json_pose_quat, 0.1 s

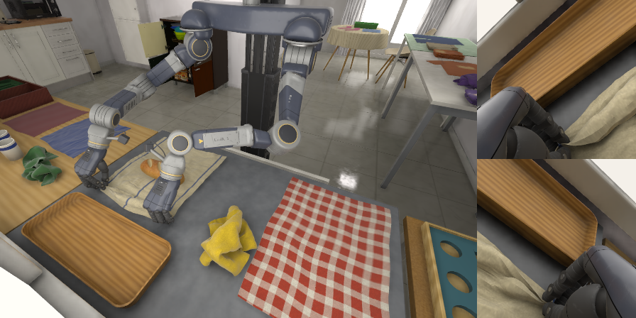R 633 -262 815, 0 0 -100, 100 -1 0, 0, tips 16 37 125, 23 48 125, 4 47 124, -13 47 121, -28 49 109. L 632 6 814, 0 0 -100, -100 1 0, 0, tips 15 -32 123, 20 -46 124, 4 -45 124, -12 -47 122, -27 -49 110. Base. Camera 880 383 1364, -69 -34 -64, -46 89 1
{"right": {"position": [0.633, -0.262, 0.815], "rotation": [0.001, 0.711, 0.703, 0.003], "gripper": 0.000, "thumb": [0.016, 0.037, 0.125], "index": [0.023, 0.048, 0.125], "middle": [0.004, 0.047, 0.124], "ring": [-0.013, 0.047, 0.121], "little": [-0.028, 0.049, 0.109]}, "left": {"position": [0.632, 0.006, 0.814], "rotation": [0.001, 0.702, -0.712, 0.001], "gripper": 0.000, "thumb": [0.015, -0.032, 0.123], "index": [0.020, -0.046, 0.124], "middle": [0.004, -0.045, 0.124], "ring": [-0.012, -0.047, 0.122], "little": [-0.027, -0.049, 0.110]}, "base": [0.000, 0.000, 0.000]}

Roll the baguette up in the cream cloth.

{"right": {"position": [0.633, -0.262, 0.808], "rotation": [0.000, 0.712, 0.702, -0.001], "thumb": [0.017, 0.058, 0.116], "index": [0.020, 0.038, 0.120], "middle": [0.004, 0.044, 0.122]}, "left": {"position": [0.632, 0.008, 0.808], "rotation": [0.001, 0.703, -0.711, -0.001], "thumb": [0.017, -0.051, 0.117], "index": [0.019, -0.036, 0.120], "middle": [0.004, -0.042, 0.122], "ring": [-0.012, -0.048, 0.122]}}
